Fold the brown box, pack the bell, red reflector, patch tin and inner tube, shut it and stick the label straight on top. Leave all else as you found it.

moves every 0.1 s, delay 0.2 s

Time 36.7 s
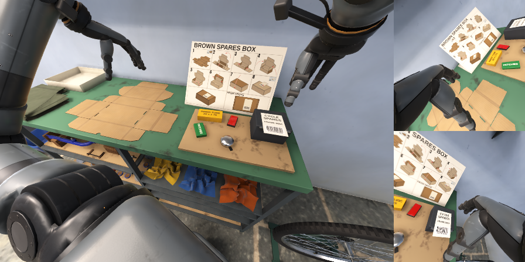C545 R566541326500600501560499580096t517487622i529606624m506607625r482607621e609520243 L445543362501600500441501420096t517513622i529394623m506393625r482393621e395558290 E537545

hold
R500498500 L500498500
R500495500e500495500 L500494500e500495500
R500490500e500489500 L500489500e500489499
R500484499e501484500 L500485499e500484499
R500480499e500480500 L500480499e500480500
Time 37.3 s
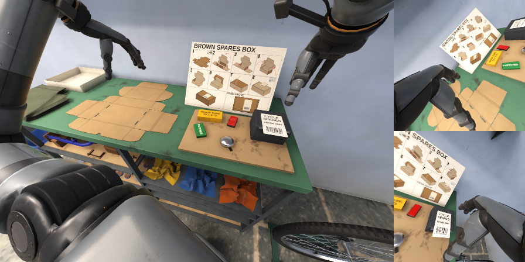C545 R566541326500600501560499580096t517487622i529606624m506607625r482607621e609519243 L445542362501600500440501420096t517513622i529394623m506393625r482393621e395558290 E537545

R500476500e499478500 L500475500e501477502
R501475500e499478500 L500475500e501478502
R500476500e499478500 L500477500e500478501
R500478500e500479500 L500479500e500479500
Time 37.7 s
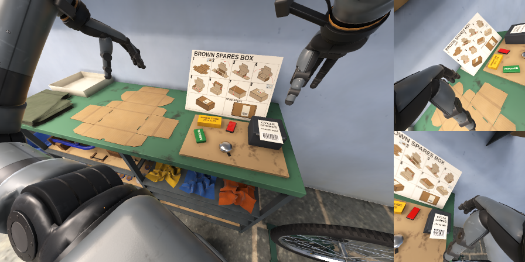C545 R566540326500600501560499580096t517487622i529606624m506607625r482607621e609520243 L445541362501600500440501420096t517513622i529394623m506393625r482393621e395559291 E537545

R500480500e500480500 L500480500e500480500
R500481500e500480500 L500481500e500481500
R500480500e500480500 L500480500e500480500
R500481500e500480500 L500480500e500480500
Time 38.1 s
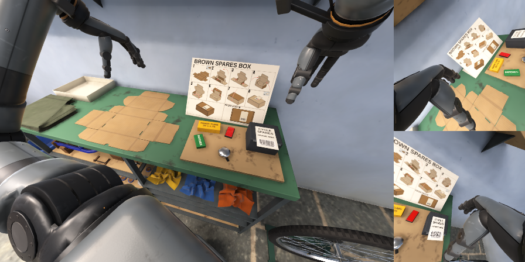C545 R566539326500600501560499580096t517487622i529606624m506607625r482607621e608520243 L445541362501600500440501420096t517513622i529394623m506393625r482393621e395558291 E537545

R500479499e500480500 L500479499e500480500
R500480499e500480500 L500481499e500481500
R500480500e500480500 L500480500e500480500
R500480500e500480500 L500479500e500479500
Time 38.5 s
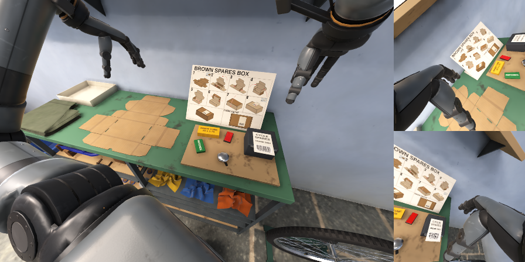C545 R566539326500600501560499580096t517487622i529606624m506607625r482607621e608520243 L445541362501600500440501420096t517513622i529394623m506393625r482393621e395558291 E537545

R500479500e500480500 L501479500e500479500
R500480500e500480500 L501481500e500481500
R500481500e500480500 L500481500e500481499
R500482500e501481500 L500481500e500481499
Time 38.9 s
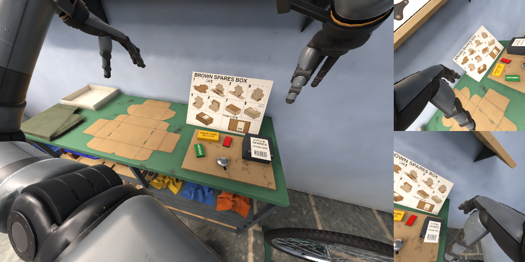C545 R566539326500600501560499580096t517487622i529606624m506607625r482607621e608520243 L445541362501600500440501420096t517513622i529394623m506393625r482393621e395558291 E537545

R500480500e501480500 L500479500e500479500
R500478500e500478500 L500478499e500478499
R500480499e501479499 L500481499e499480498
R500485499e502482499 L500485500e499483497
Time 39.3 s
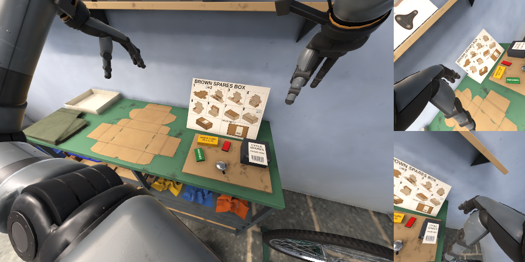C545 R565540326500600501560499580096t517487622i529606624m506607625r482607621e609520243 L445541362501600500440501420096t517513622i529394623m506393625r482393621e395559291 E537545

R501491500e501488500 L500491500e499489498
R501496500 L500496500
hold
hold
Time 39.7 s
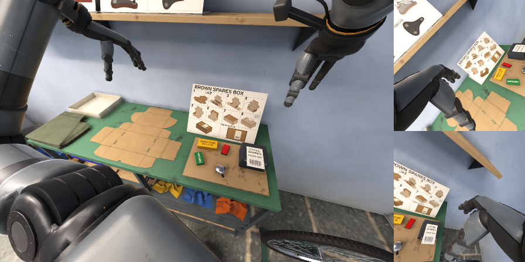C545 R566541326500600501560499580096t517487622i529606624m506607625r482607621e609520243 L445543362501600500441501420096t517513622i529394623m506393625r482393621e395558290 E537545

hold
hold
E493501
E471505
E439510
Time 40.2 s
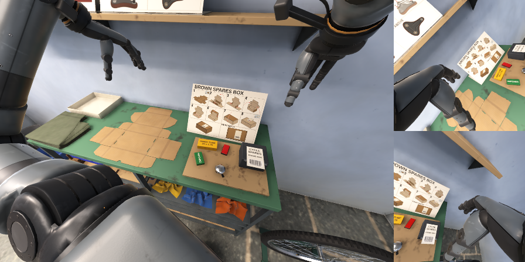C545 R566541326500600501560499580096t517487622i529606624m506607625r482607621e609520243 L445543362501600500441501420096t517513622i529394623m506393625r482393621e395558290 E537545

E410514
E396516
E402515
E428512
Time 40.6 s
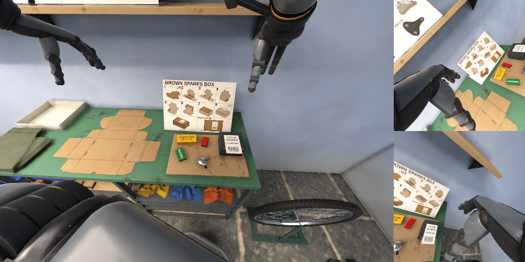C548 R531540341500600501531499595096t517487622i529606624m506607625r482607621e599519276 L406542336501600501470501405096t517513622i529394623m506393625r482393621e381557252 E518548

hold
hold
hold
hold
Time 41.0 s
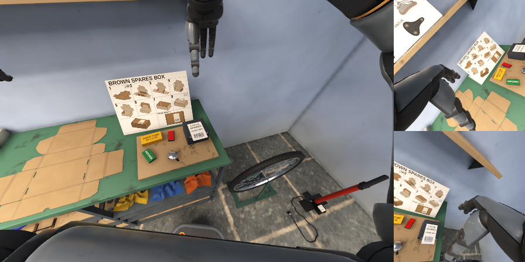C551 R504539344500600501507499600096t517487622i529606624m506607625r482607621e585518297 L383541309501600501493501400096t517513622i529394623m506393625r482393621e379556222 E505550

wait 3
B500500501
B500500505
B500500511
B500500517
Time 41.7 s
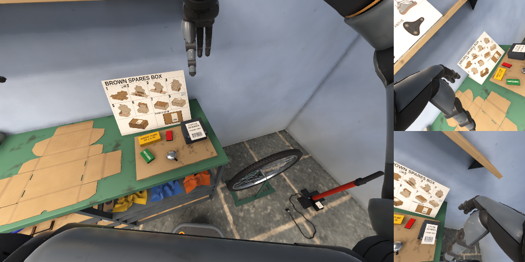C551 R503539344500600501506499600096t517487622i529606624m506607625r482607621e585518298 L382541308501600501494501400096t517513622i529394623m506393625r482393621e379556221 E504550

B500500523
R498500500 L499500499 B500500528
B500500532
B500500537
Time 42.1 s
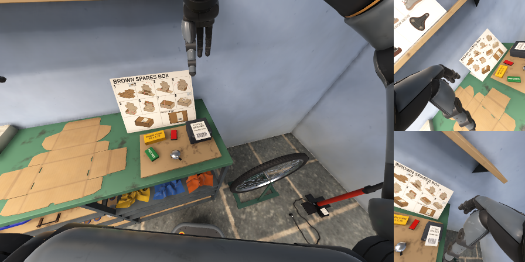C551 R503539344500600501506499600096t517487622i529606624m506607625r482607621e585518297 L382541308501600501494501400096t517513622i529394623m506393625r482393621e379556222 E504550

R500499499 B500500542
L500499499 B500500547
B500500551
L499500499 B500500555
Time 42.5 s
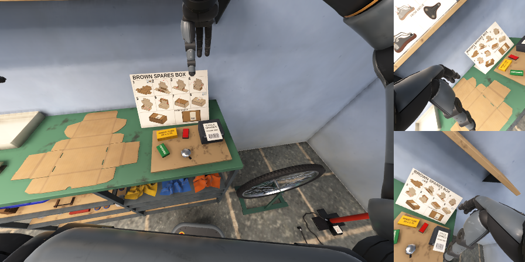C551 R502539344500600501506499600096t517487622i529606624m506607625r482607621e584518298 L382541308501600501494501400096t517513622i529394623m506393625r482393621e379556220 E504550

B500500560
R499500500 B500500564
L500500499 B500500567
B500500571
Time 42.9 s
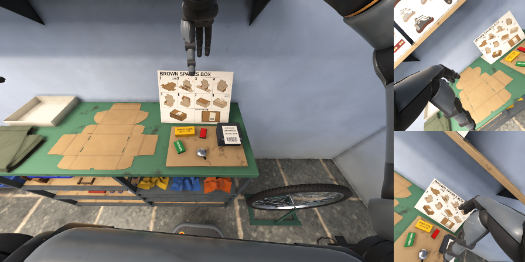C551 R502539344500600501506499600096t517487622i529606624m506607625r482607621e586518296 L382541308501600501494501400096t517513622i529394623m506393625r482393621e379556223 E504550

B500500573
B500500576
B500500579
B500500581
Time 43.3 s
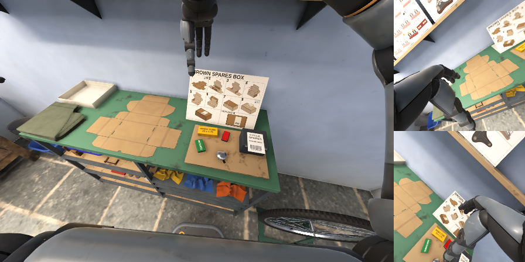C551 R502539344500600501506499600096t517487622i529606624m506607625r482607621e586518296 L382541308501600501494501400096t517513622i529394623m506393625r482393621e380557224 E504550

L500499499 B500500582
B500500584
B500500586
B500500587
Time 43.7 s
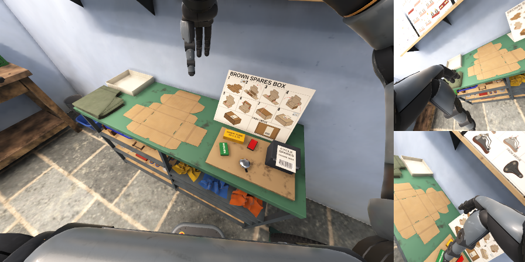C551 R502539344500600501506499600096t517487622i529606624m506607625r482607621e587518296 L382541307501600501494501400096t517513622i529394623m506393625r482393621e380557224 E504550

B500500587
L500500499 B500500586
B500500586
B500500586
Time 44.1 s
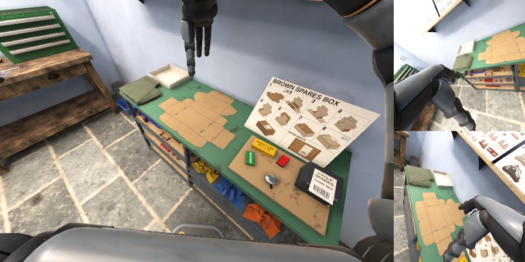C551 R502539344500600501506499600096t517487622i529606624m506607625r482607621e587518296 L382541307501600501494501400096t517513622i529394623m506393625r482393621e380556224 E504550

B500500585
B500500584
B500500581
B500500579
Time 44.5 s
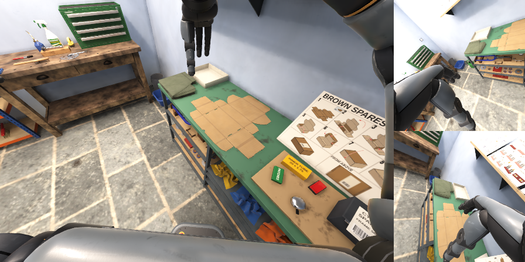C551 R502539344500600501506499600096t517487622i529606624m506607625r482607621e584518298 L382541307501600501494501400096t517513622i529394623m506393625r482393621e379557220 E504550

B500500576
B500500574
B500500570
B500500567
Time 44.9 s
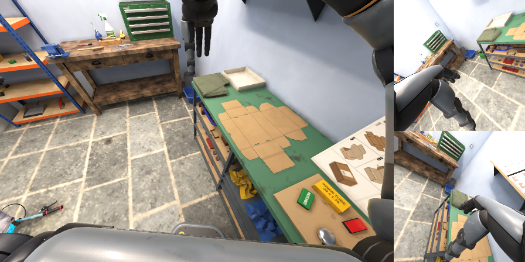C551 R502539344500600501506499600096t517487622i529606624m506607625r482607621e584518298 L382541307501600501494501400096t517513622i529394623m506393625r482393621e379557220 E504550

B500500564
B500500560
L501500501 B500500555
B500500550
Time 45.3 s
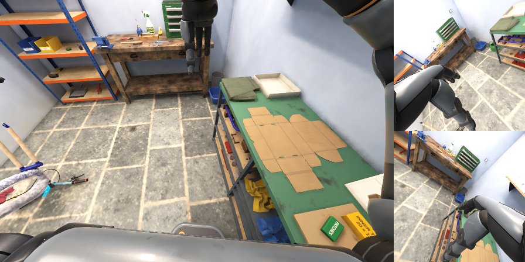C551 R502539344500600501506499600096t517487622i529606624m506607625r482607621e584518298 L382541307501600501494501400096t517513622i529394623m506393625r482393621e379557220 E504550

B500500546
R502500500 B500500542
B500500536
L501499500 B500500532
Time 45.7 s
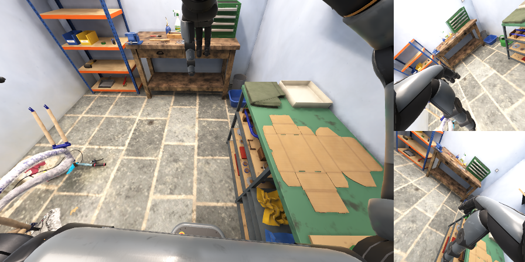C551 R502539344500600501506499600096t517487622i529606624m506607625r482607621e585518297 L382541308501600501494501400096t517513622i529394623m506393625r482393621e380556223 E504550

B500500526
B500500521
R501500500 B500500516
R502500500 L501500501 B500500510
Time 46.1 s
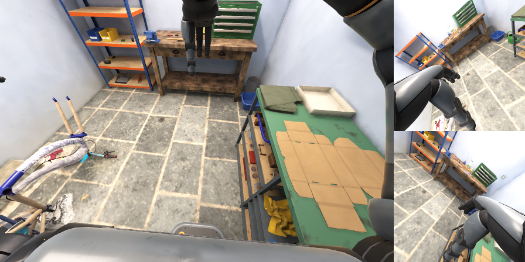C551 R502539344500600501506499600096t517487622i529606624m506607625r482607621e585518298 L382541308501600501494501400096t517513622i529394623m506393625r482393621e380556222 E504550

B500500505
hold
hold
hold
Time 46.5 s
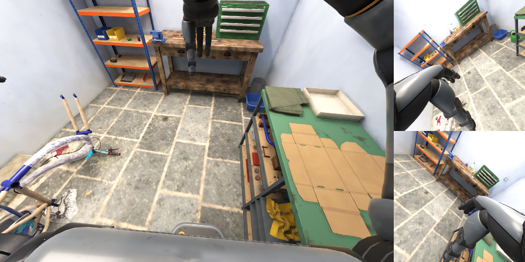C551 R503539344500600501506499600096t517487622i529606624m506607625r482607621e585518298 L382541308501600501494501400096t517513622i529394623m506393625r482393621e379556221 E504550

B503500500
B509500500
B518500500
B527500500
B535500500
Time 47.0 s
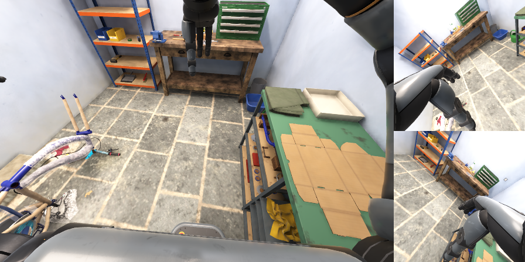C551 R503539344500600501506499600096t517487622i529606624m506607625r482607621e585518299 L382541308501600501494501400096t517513622i529394623m506393625r482393621e379556222 E504550

B542500499
B548500499
B555500500
B560500500
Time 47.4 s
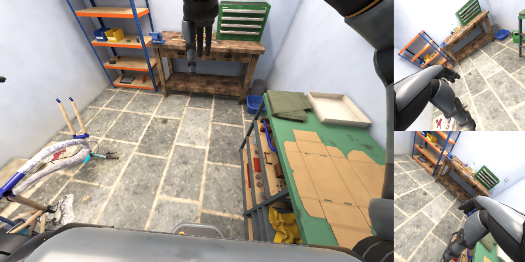C551 R503539344500600501506499600096t517487622i529606624m506607625r482607621e585518298 L382541308501600501494501400096t517513622i529394623m506393625r482393621e379556221 E504550

B564500500
B567500500
B568500500
B569500500
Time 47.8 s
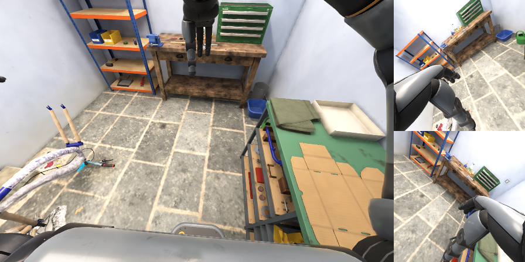C551 R503539344500600501506499600096t517487622i529606624m506607625r482607621e585518299 L382541308501600501494501400096t517513622i529394623m506393625r482393621e379556221 E504550

B569500500
B568500500
B565500500
B562500500
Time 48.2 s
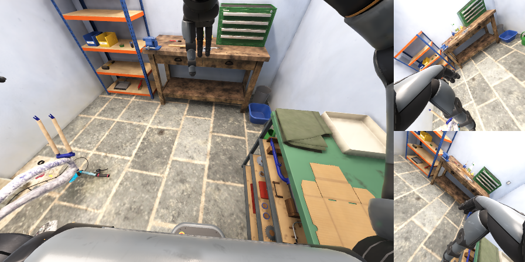C551 R503539344500600501506499600096t517487622i529606624m506607625r482607621e585518298 L382541308501600501494501400096t517513622i529394623m506393625r482393621e379556221 E504550

B559500501
B553500501
B545500500
B539500500
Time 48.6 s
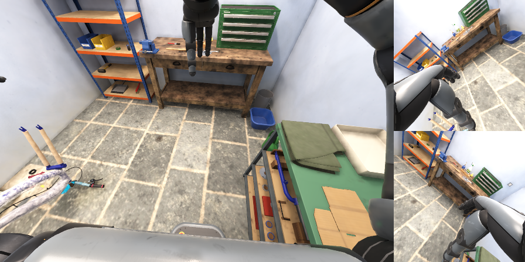C551 R503539344500600501506499600096t517487622i529606624m506607625r482607621e585518298 L382541308501600501494501400096t517513622i529394623m506393625r482393621e379556220 E504550

B531500500
B523500500
B515500500
hold
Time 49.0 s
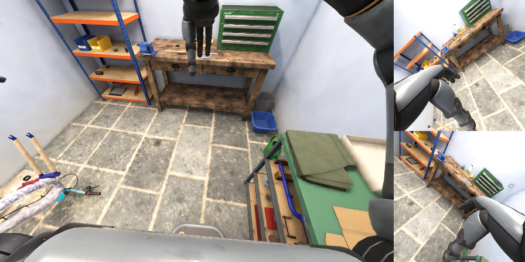C551 R503539344500600500506500600096t517487622i529606623m506607625r482607621e585518297 L382541308501600500494501400096t517513622i529394623m506393625r482393621e379556220 E504550

B501500497
B499500491
B500500484
B500500477
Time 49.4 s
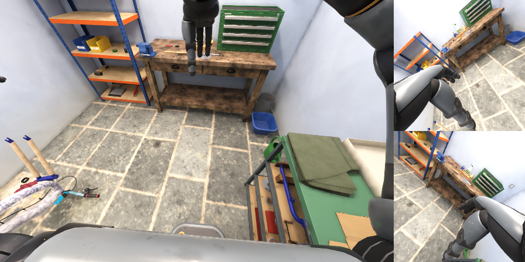C551 R503539344500600500506500600096t517487622i529606623m506607625r482607621e585518298 L382541308501600501494501400096t517513622i529394623m506393625r482393621e379556220 E504550

R502501503 B500500471
L502500503 B500500465
B500500459
R501499498 B500500454
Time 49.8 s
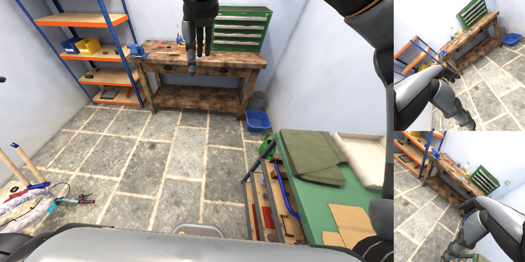C551 R503539344500600501506499600096t517487622i529606623m506607625r482607621e585518298 L382541308501600501494501400096t517513622i529394623m506393625r482393621e379556220 E504550

B500500448
B500500444
L501500501 B500500439
B500500435
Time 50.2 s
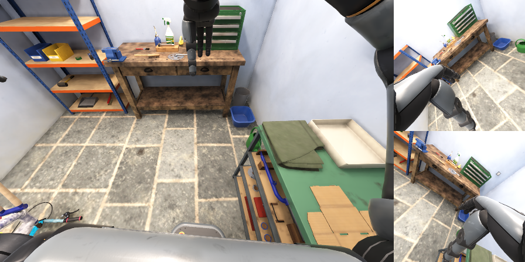C551 R503539344500600501506499600096t517487622i529606623m506607625r482607621e587518296 L383541308501600501494501400096t517513622i529394623m506393625r482393621e380556224 E504550

R501500500 B500500430
B500500427
B500500424
L501500500 B500500421
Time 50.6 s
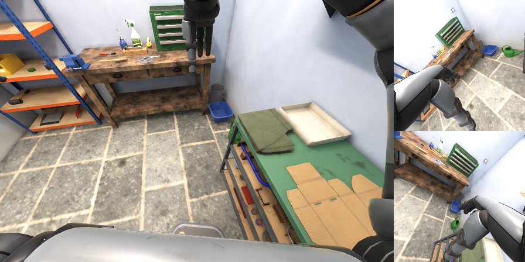C551 R503539344500600501506499600096t517487622i529606623m506607625r482607621e585518298 L383541308501600501494501400096t517513622i529394623m506393625r482393621e379556221 E504550

R501500499 B500500418
B500500416
B500500415
B500500416
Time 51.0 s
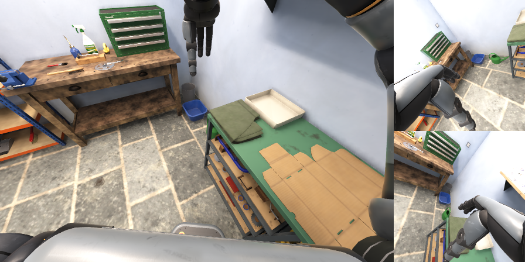C551 R503539344500600501506499600096t517487622i529606623m506607625r482607621e588518295 L383541308501600501494501400096t517513622i529394623m506393625r482393621e380556225 E504550

B500500415
B500500414
B500500415
B500500418
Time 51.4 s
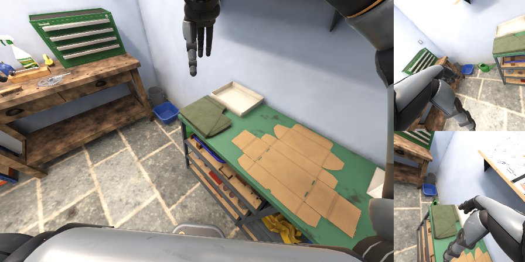C551 R503539344500600501506499600096t517487622i529606623m506607625r482607621e588518295 L383541308501600501494501400096t517513622i529394623m506393625r482393621e380556225 E504550

B500500420
B500500422
B500500424
B500500428
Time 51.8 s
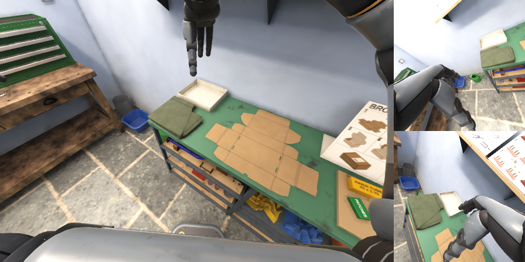C551 R503539344500600501506499600096t517487622i529606623m506607625r482607621e587518295 L383541308501600501494501400096t517513622i529394623m506393625r482393621e379556224 E504550

B500500432
B500500437
B500500441
B500500446
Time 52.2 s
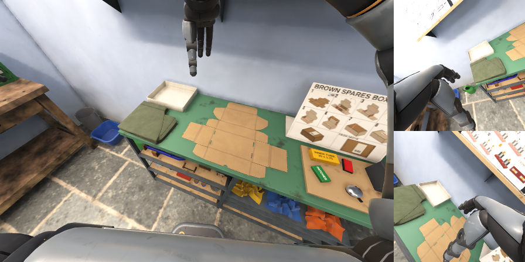C551 R503539344500600501506499600096t517487622i529606624m506607625r482607621e585518298 L383541308501600501494501400096t517513622i529394623m506393625r482393621e379556221 E504550

B500500452
R499500500 L499499499 B500500458
B500500463
B500500469
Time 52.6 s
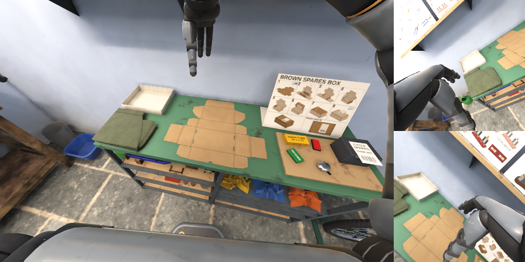C551 R503539344499600501506499600096t517487622i529606623m506607625r482607621e585518298 L383541308501600501494501400096t517513622i529394623m506393625r482393621e379556221 E504550

B500500475
L500500499 B500500482
R499499500 L499500498 B500500489
B500500495
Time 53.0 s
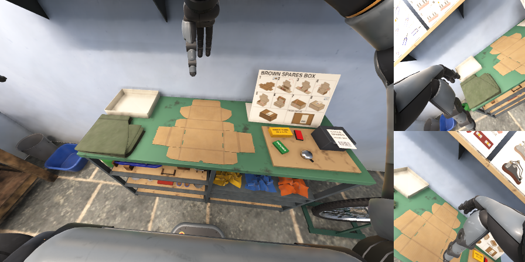C551 R503539344500600501506499600096t517487622i529606623m506607625r482607621e585518297 L383541308501600501494501400096t517513622i529394623m506393625r482393621e379556222 E504550

R499500499
hold
hold
hold
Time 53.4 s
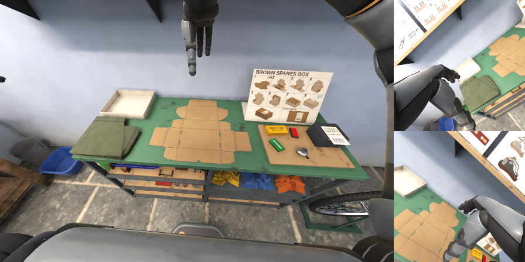C551 R503539344500600501506499600096t517487622i529606623m506607625r482607621e585518298 L382541308501600501494501400096t517513622i529394623m506393625r482393621e379556221 E504550

hold
Lm500513500r500505501
Lm500539491r502527499
Li500501500m500556469r505559478
